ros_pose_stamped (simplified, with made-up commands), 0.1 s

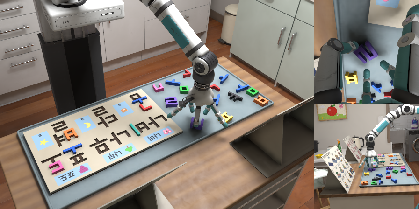R 678 305 850, 0 0 -100, -77 64 0, 71, tips 0 -43 147, 108 -35 133, 26 35 146, -25 35 147, -110 -36 132. Base. Camera 1432 -268 1698, -68 35 -65, 45 89 1
pose: {position: {x: 0.6780, y: 0.3053, z: 0.8501}, orientation: {x: 0.424, y: -0.906, z: 0.002, w: 0.000}}
gripper: {position: 0.0706}
thumb: {thumb_x: 0.0000, thumb_y: -0.0431, thumb_z: 0.1467}
index: {index_x: 0.1083, index_y: -0.0350, index_z: 0.1334}
middle: {middle_x: 0.0257, middle_y: 0.0351, middle_z: 0.1463}
ring: {ring_x: -0.0252, ring_y: 0.0351, ring_z: 0.1467}
little: {little_x: -0.1098, little_y: -0.0357, little_z: 0.1320}
base: {forward: 0.0000, left: 0.0000, turn_left: 0.000}

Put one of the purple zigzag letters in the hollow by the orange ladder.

pose: {position: {x: 0.6777, y: 0.3058, z: 0.8388}, orientation: {x: 0.424, y: -0.906, z: 0.002, w: 0.000}}
gripper: {position: 0.0621}
thumb: {thumb_x: 0.0000, thumb_y: -0.0381, thumb_z: 0.1467}
index: {index_x: 0.1127, index_y: -0.0364, index_z: 0.1288}
middle: {middle_x: 0.0227, middle_y: 0.0321, middle_z: 0.1463}
ring: {ring_x: -0.0222, ring_y: 0.0311, ring_z: 0.1467}
little: {little_x: -0.1127, little_y: -0.0369, little_z: 0.1290}
base: {forward: -0.0001, left: 0.0003, turn_left: 0.000}
